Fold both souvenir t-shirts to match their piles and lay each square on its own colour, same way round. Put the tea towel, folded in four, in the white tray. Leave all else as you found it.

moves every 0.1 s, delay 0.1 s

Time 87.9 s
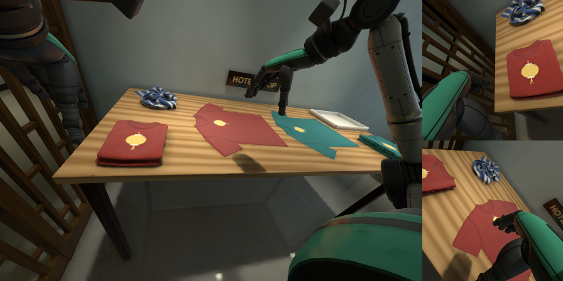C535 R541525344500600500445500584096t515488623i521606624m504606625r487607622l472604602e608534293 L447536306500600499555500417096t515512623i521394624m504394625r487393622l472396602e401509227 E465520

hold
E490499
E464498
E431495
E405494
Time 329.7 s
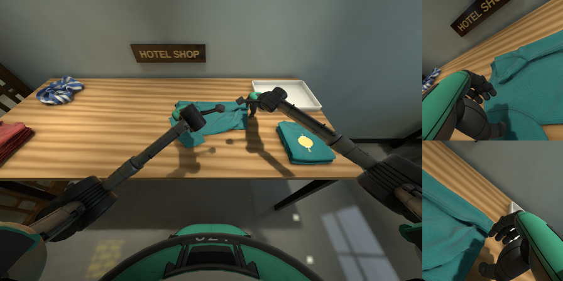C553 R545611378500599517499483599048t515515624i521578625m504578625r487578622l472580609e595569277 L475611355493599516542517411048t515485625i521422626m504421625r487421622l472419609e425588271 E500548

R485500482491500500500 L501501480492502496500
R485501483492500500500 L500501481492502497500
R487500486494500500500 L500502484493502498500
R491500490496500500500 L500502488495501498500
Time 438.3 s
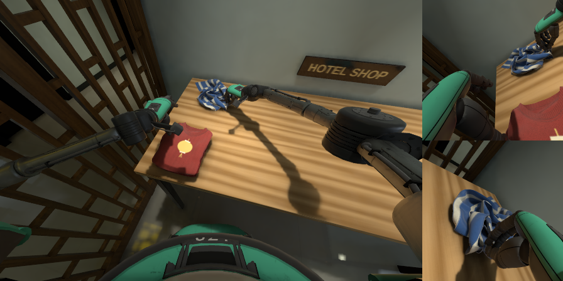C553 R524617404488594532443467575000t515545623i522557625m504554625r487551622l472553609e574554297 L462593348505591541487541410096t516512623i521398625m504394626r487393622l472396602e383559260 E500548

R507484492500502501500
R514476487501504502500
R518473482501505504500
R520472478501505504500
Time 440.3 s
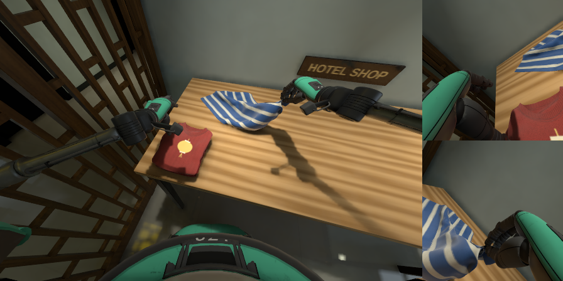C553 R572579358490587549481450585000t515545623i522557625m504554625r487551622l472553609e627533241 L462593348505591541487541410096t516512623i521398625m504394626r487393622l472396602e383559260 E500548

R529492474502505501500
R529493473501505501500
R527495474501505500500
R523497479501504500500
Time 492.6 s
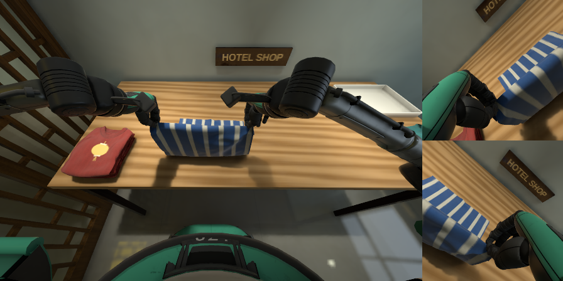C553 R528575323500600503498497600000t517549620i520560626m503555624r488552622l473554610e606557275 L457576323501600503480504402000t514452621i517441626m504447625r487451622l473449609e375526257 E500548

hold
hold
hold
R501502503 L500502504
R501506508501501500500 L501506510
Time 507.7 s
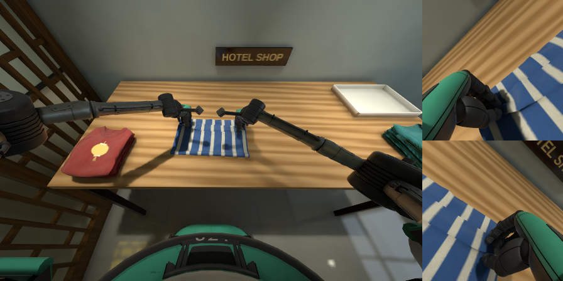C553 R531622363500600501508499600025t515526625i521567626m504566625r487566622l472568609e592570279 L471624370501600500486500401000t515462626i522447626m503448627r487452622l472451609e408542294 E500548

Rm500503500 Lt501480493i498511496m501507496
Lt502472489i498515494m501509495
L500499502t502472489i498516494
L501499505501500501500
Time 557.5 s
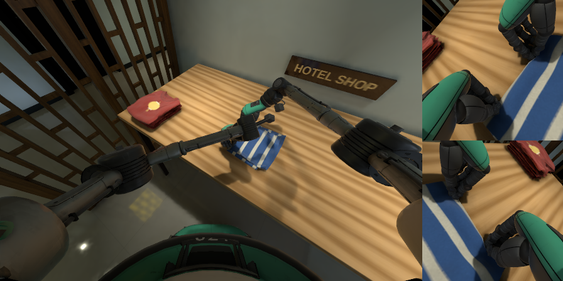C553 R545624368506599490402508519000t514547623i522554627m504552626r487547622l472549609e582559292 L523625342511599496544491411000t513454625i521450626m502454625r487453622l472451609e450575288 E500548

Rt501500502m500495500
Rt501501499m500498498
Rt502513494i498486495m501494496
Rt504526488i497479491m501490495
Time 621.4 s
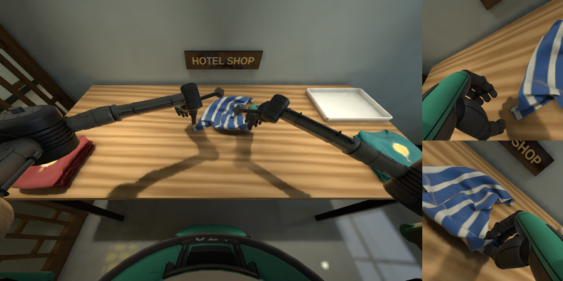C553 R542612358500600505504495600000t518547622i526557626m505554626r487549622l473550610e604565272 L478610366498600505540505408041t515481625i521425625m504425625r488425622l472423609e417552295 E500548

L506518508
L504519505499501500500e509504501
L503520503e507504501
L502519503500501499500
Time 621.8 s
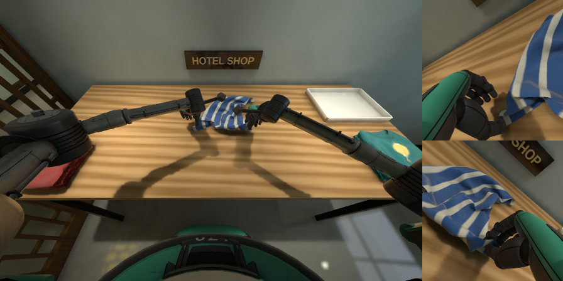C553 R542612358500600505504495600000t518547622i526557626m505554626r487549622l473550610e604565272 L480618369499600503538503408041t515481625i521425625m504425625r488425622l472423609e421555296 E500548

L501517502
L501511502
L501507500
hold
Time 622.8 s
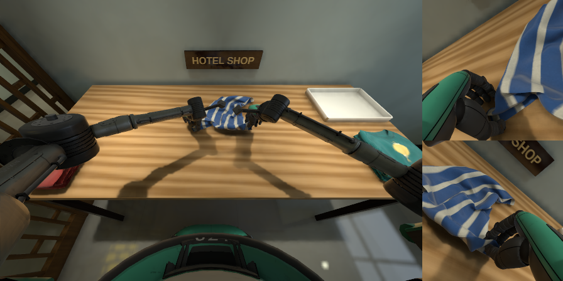C553 R542612358500600505504495600000t518547622i526557626m505554626r487549622l473550610e604565272 L481625369500600503537503407041t515481625i521425625m504425625r488425622l472423609e423557296 E500548

L500503500
L500503500
L500502500t500498500m500501500r500504500l501504500
L500503500t501490498i500504499m500503499r500506500l501506500
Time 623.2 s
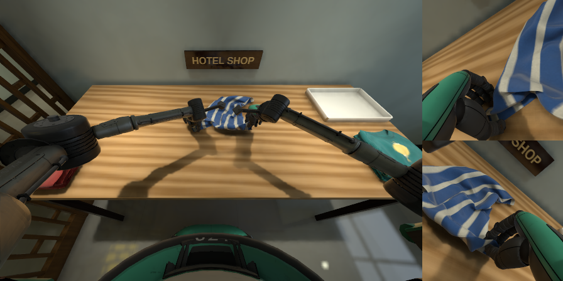C553 R542612358500600505504495600000t518547622i526557626m505554626r487549622l473550610e604565272 L481626370500600503537503407041t515481625i521425625m504425625r488425622l472423609e423558296 E500548

Lt502481496i499509499m501505499l500505500
L499503500t502475494i499512498m501506498r500503500
Lt501483496m500505499r500503500l500503500
Lt499512503i500496501m500500501r500499500l500499500
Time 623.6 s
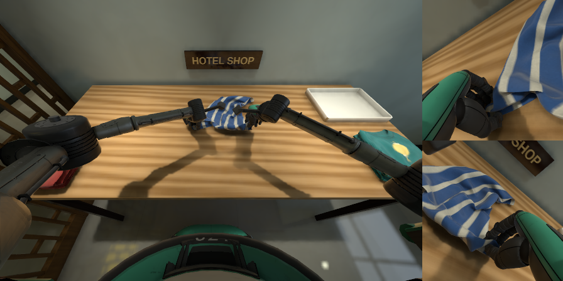C553 R542612358500600505504495600000t518547622i526557626m505554626r487549622l473550610e604565272 L481627370500600503538503407013t516461621i520435624m504431624r488431622l472429609e423558295 E500548

L500501499t499514505i501495502m500498502r500501500l500501500
L500502499t500505502i500499501m500499501r500504500l500504500
Lt500497500
Lt500498500r500504500
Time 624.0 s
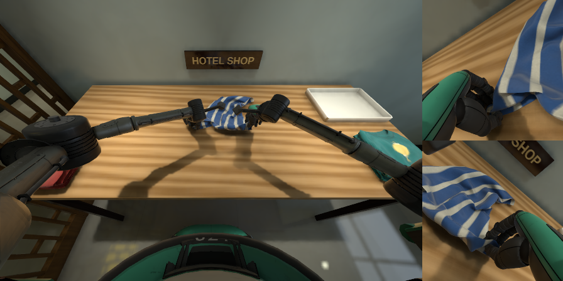C553 R542612358500600505504495600000t518547622i526557626m505554626r487549622l473550610e604565272 L481627370500600503537503407020t516467623i521433625m504431625r488434622l472432610e423558296 E500548

Lt500494498i500504499m500502499l500502500
Lt501488496i500507498m500505499
L499503501t502480492i500511497m500507498
Lt502480492i500511497m500506499r500501500l500501500
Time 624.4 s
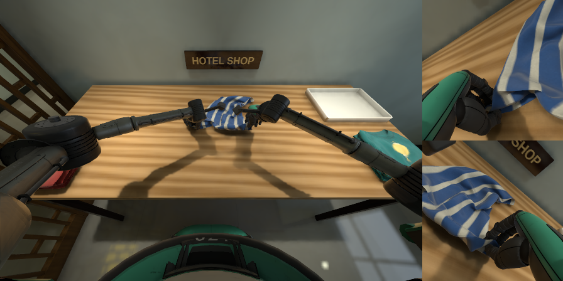C553 R542612358500600505504495600000t518547622i526557626m505554626r487549622l473550610e604565272 L481627370500600503537503407007t516458621i521439624m504434624r488436622l472435610e423558295 E500548

L500502499i500510497m500505499r500502500l500502500
Lt502489495i500509497r500503500
Lt503486494i499512497m500505499r500503500l500503500
R500500500 L500503500t502487494i499511497
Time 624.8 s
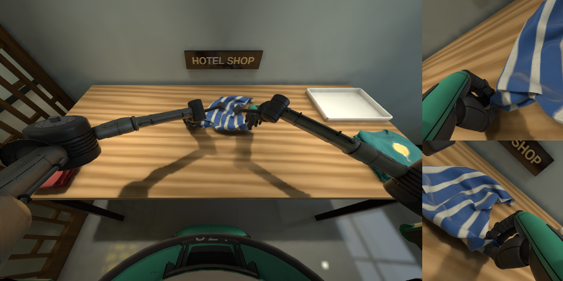C553 R542612358500600505504495600000t518547622i526557626m505554626r487549622l473550610e604565272 L481627370500600503538503407000t516454620i521440624m504438624r488439622l472437610e423558295 E500548

Lt503485493i499512496m500505498r500502500
Lt503483492i499513495m500506498r500502500l500502500
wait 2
Li500514495m501506498r500501500
Ll500501500
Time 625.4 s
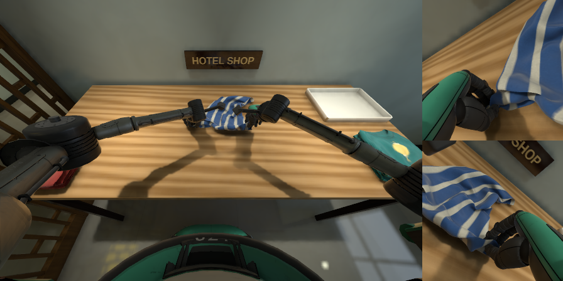C553 R542612358500600505504495600000t518547622i526557626m505554626r487549622l473550610e604565272 L481627370500600503537503407000t515454620i520440624m504439624r488441622l472440610e423558296 E500548

Lt503483491
hold
Lr500501500
hold
L500503499
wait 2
L500498500
L500495499499502501500t503482491
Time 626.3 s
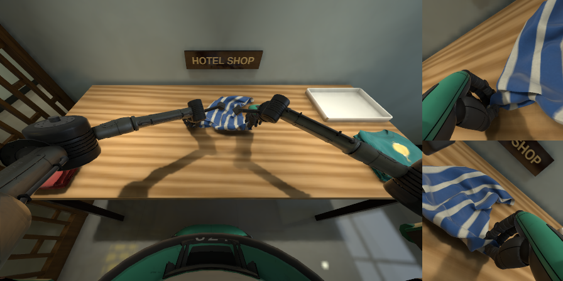C553 R542612358500600505504495600000t518547622i526557626m505554626r487549622l473550610e604565272 L481627370500600503537503407000t516453620i521440624m504439624r488443622l472441609e423558295 E500548

L500491498499503501500
L499486497500504501500m500507498
L498483497500505500500i499515495
L496484495500506500500l500501500
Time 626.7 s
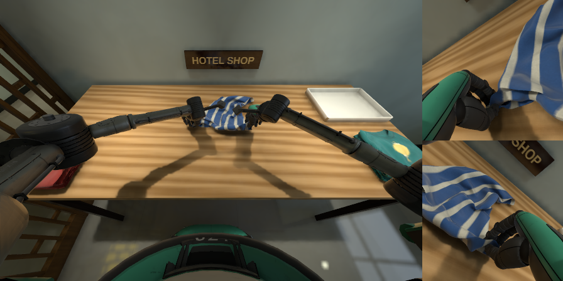C553 R542612358500600505504495600000t518547622i526557626m505554626r487549622l473550610e604565272 L480622369498600503533503406000t516453620i521440625m504439625r488443622l472441609e420556295 E500548

L495486494500506500500r500501500
L495487493500506500500t503481491i499516494m500507497
L494488492501506500500l501501500
L492488491501506500500r500501500
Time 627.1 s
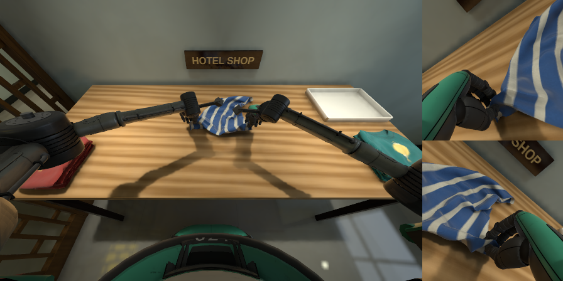C553 R542612358500600505504495600000t518547622i526557626m505554626r487549622l473550610e604565272 L478616366499600503524503403000t516453621i522440625m504440625r488444622l472442609e413553293 E500548

L492489490500506500500t502481490m501508497l500501500
L492491490500505500500
L494494491500504500500e487493495
L495495493500504500500r500501500
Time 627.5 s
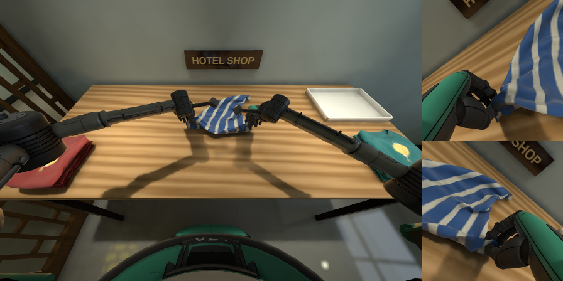C553 R542612358500600505504495600000t518547622i526557626m505554626r487549622l473550610e604565272 L475612362499600504517504401000t517453621i522440625m504440625r488444622l472443609e407551291 E500548

hold
L499499499
hold
hold
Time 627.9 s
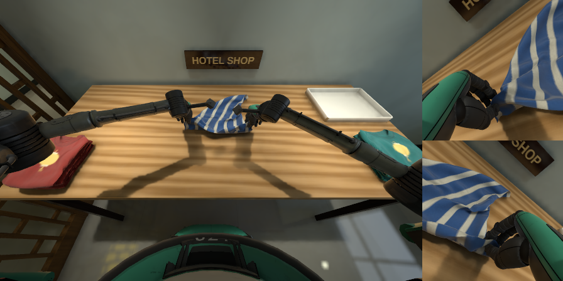C553 R542612358500600505504495600000t518547622i526557626m505554626r487549622l473550610e604565272 L474611361499600504514504401000t517453621i522440625m504440625r488445622l472443609e405550290 E500548

hold
hold
R500492503501499500500 L499492501502501500500
R499483507503498500500 L498484504504503500500
R498472511505498500500 L496474507505505500500
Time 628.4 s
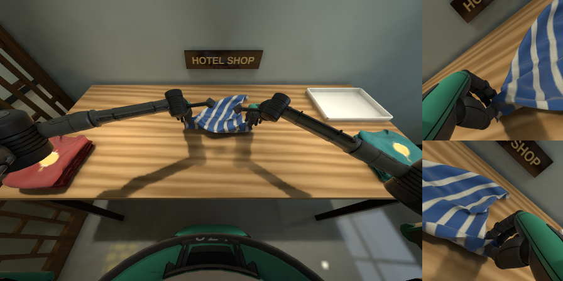C553 R542608359500600507502493600000t518547622i526557626m505554626r487549622l473550610e604564272 L474608362499600507512507401000t517453621i522440625m504440625r488445622l472443609e404549289 E500548

R498465513506497500500 L495469508506506501500
R498461515507497500500 L495464509508506501500
R497462515508498500500 L495464510508506500500e489485496
R497461514509499500500 L495464511508506500500
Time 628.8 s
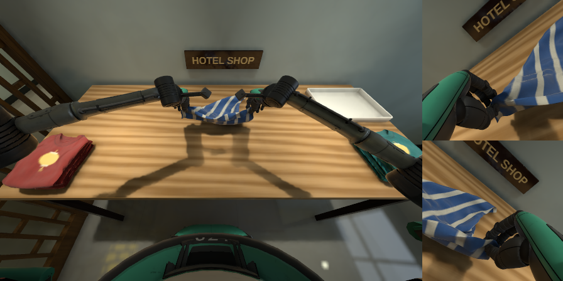C553 R541593366500599517499483599000t518547622i526557626m505554626r487549622l473550610e604561275 L472594366500598517503517402000t517453621i522440625m504440625r488445622l472443609e400544288 E500548

R497461514509500500500 L495464511509506500500
R497461514509500500500e498490508 L495464511510506500500
R496461513510500500500e498489508 L494464512510506499500
R496462513511500501500 L495464513510505499500
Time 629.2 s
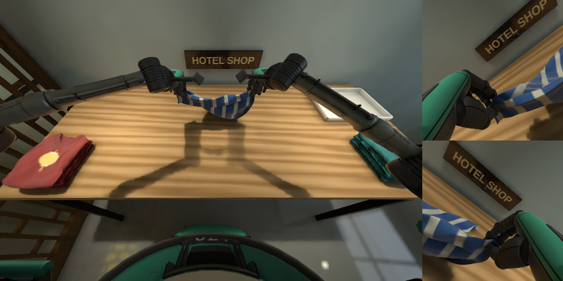C553 R540576372500595530498470595000t518547622i526557626m505554626r487549622l473550610e603557279 L470579371502595530494531405000t517453621i522440625m504440625r488445622l472443609e396539286 E500548

R496462513511500501500 L495464514511505499500
R497462513511500500500 L495463513511505499500
R497461513511500500500 L494464513511504499500t502481490e493490495
R496462513511500500500 L494463513511502498500
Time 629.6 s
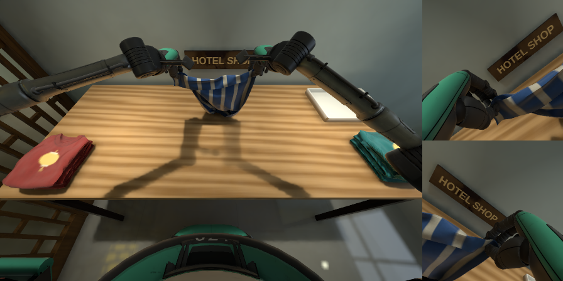C553 R538560378499589545498455589000t518547622i526557626m505554626r487549622l473550610e601554282 L468563378506589545489545412000t517453621i522440625m504440625r488445622l472443609e393536284 E500548

R496462513511500500500 L494463513511501498500
R495462513511500500500e494490509 L494462513510500498500
R495462513510500501500 L494463513510500499500
R495462513510500501500 L495462513511500499500
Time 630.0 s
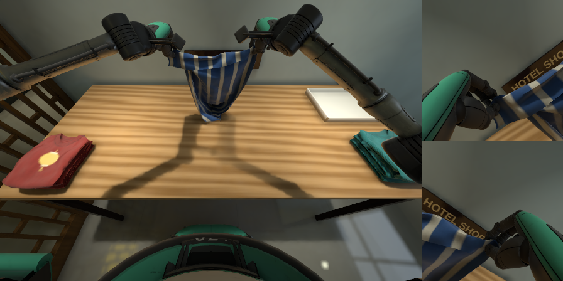C553 R536543385499581558499442581000t518547622i526557626m505554625r487549622l473550610e598551286 L465547384508581558489558419000t517453621i522440625m504440625r488445622l472443609e392533283 E500548

R495463513511500500500 L494462513511500499500
R496462513511500500500 L495461513510500498500e502492502
R496462512510500500500 L495462512510500498500e502491502
R498461510510500500500 L497461510510500499500
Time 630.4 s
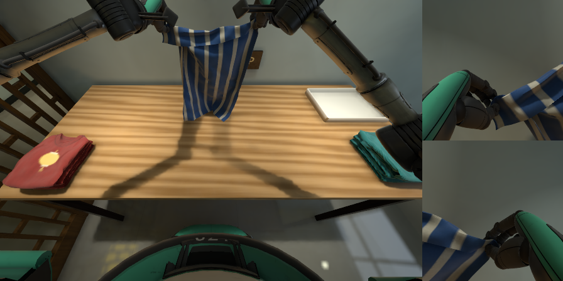C553 R534527391499572569498431572000t518547622i526557626m505554625r487549622l473550610e594547290 L463531390510572569490570429000t517453621i522440625m504440625r488445622l472443609e393530284 E500548

R499461509510500500500 L498461509509500499500
R500460509509500501500 L500460508509500499500
R500462508508500501500e494486507 L500461507508500498500
R500468506507500500500 L500468505507500499500
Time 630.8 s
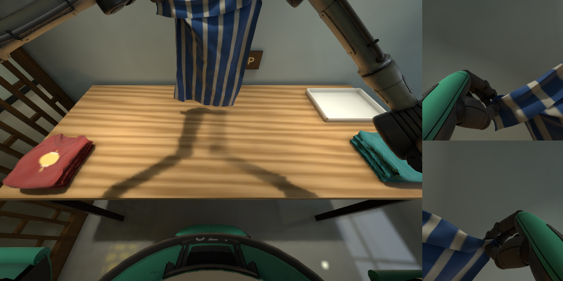C553 R534510395499562578499422562000t517547622i526557626m505554625r487549622l473550610e591542293 L463514395511562577492578438000t517453621i522440625m504440625r488445622l472443609e395527286 E500548

R500477503505500500500 L500476503505500499500
R500487501 L500488502
L500496501501500500500
R500500500501500500500 L500499500
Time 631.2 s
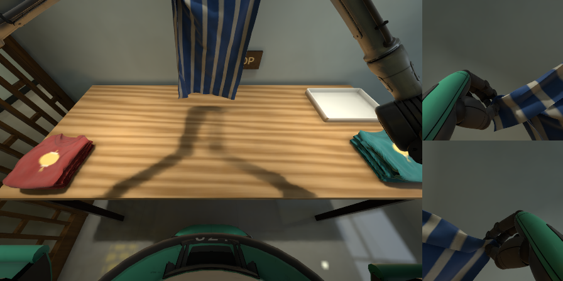C553 R534504396499559581499419559000t517547622i526557626m505554625r487549622l473550610e590540294 L463507396511559580492581442000t517453621i522440625m504440625r488445622l472443609e397526287 E500548

hold
hold
hold
hold
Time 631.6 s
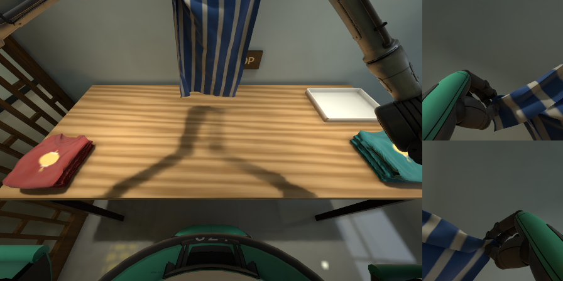C553 R534504396499558581499419558000t517547622i526557626m505554625r487549622l473550610e590540294 L463507396511559580492581442000t517453621i522440625m504440625r488445622l472443609e397526287 E500548

hold
hold
R501500499
hold
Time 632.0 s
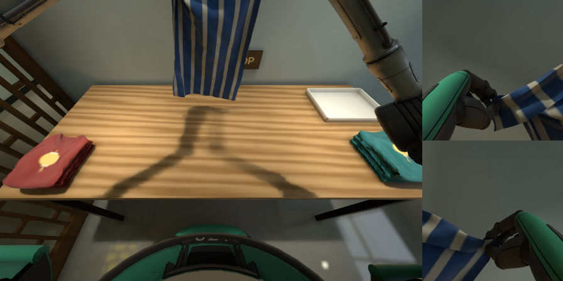C553 R534504396499558581499419558000t517547622i526557626m505554625r487549622l473550610e590540294 L463507396511559580492581442000t517453621i522440625m504440625r488445622l472443609e397526287 E500548

hold
hold
hold
hold
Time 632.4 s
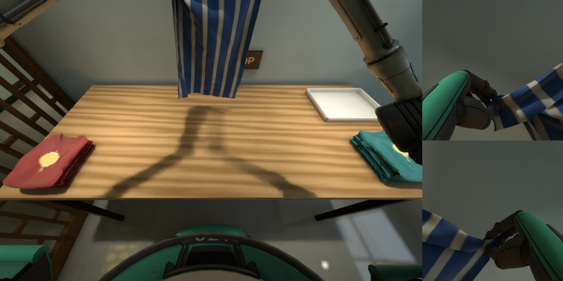C553 R534504396499558581499419558000t517547622i526557626m505554625r487549622l473550610e590540294 L463507396511559580492581442000t517453621i522440625m504440625r488445622l472443609e397526287 E500548

hold
hold
hold
hold
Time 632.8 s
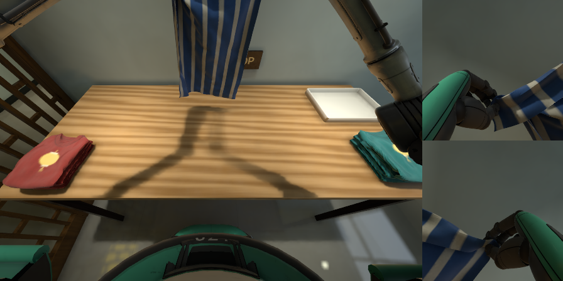C553 R534504396499558581499419558000t517547622i526557626m505554625r487549622l473550610e590540294 L463507396511559580492581442000t517453621i522440625m504440625r488445622l472443609e397526287 E500548

hold
hold
hold
hold
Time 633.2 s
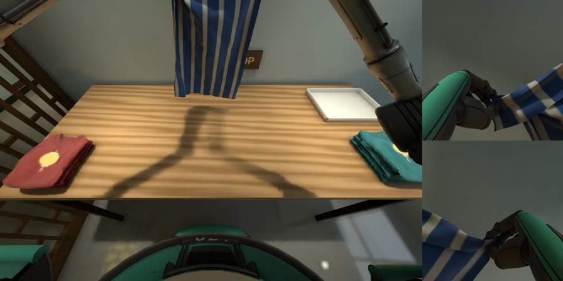C553 R534504396499558581499419558000t517547622i526557626m505554625r487549622l473550610e590540294 L463507396511559580492581442000t517453621i522440625m504440625r488445622l472443609e397526287 E500548

hold
hold
hold
hold
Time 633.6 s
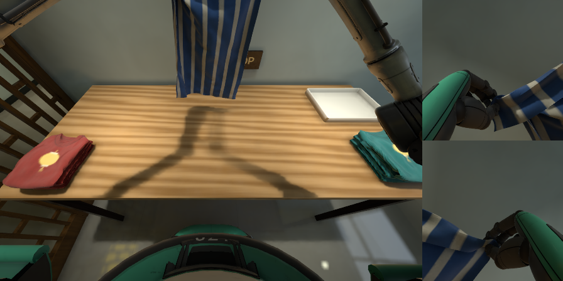C553 R534504396499558581499419558000t517547622i526557626m505554625r487549622l473550610e590540294 L463507396511559580492581442000t517453621i522440625m504440625r488445622l472443609e397526287 E500548

hold
hold
hold
hold
